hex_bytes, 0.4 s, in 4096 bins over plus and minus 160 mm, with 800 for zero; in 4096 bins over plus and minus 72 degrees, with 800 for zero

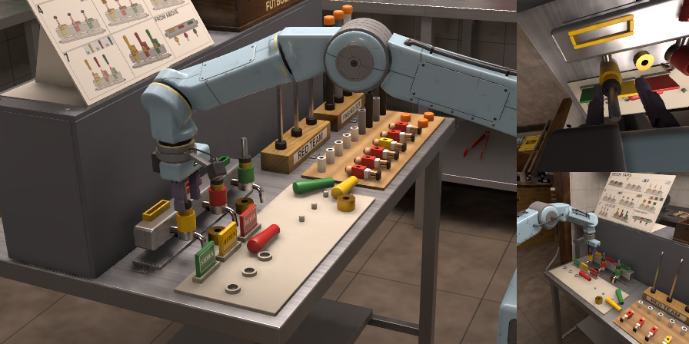R -161 628 1350, 0 100 1, 45 -1 89, 43. Base. Camera 741, -2 39 92, 100 4 0

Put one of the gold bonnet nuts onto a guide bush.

8017F87B2800800800588800800800
